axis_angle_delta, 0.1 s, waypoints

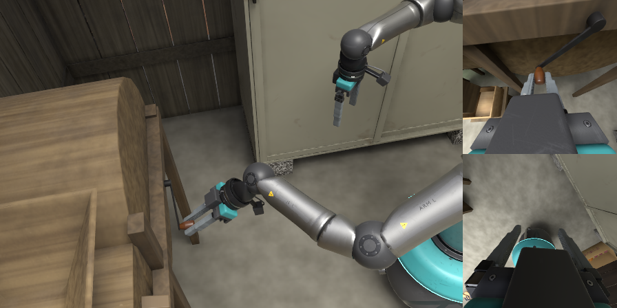R 401 -5 661, 0 0 -100, 0 -100 0, 80. L 545 495 639, 54 54 -64, 71 -71 0, 22. Camera 90 794 1573, 42 -45 -79, -80 -59 -9

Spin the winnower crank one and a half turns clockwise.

right position: 0.0 0.0 0.1; rotation: -0.54 -0.79 -0.29 0.1
left position: -2.5 2.5 6.4; rotation: -0.26 0.82 -0.51 0.4; gripper: 2.0
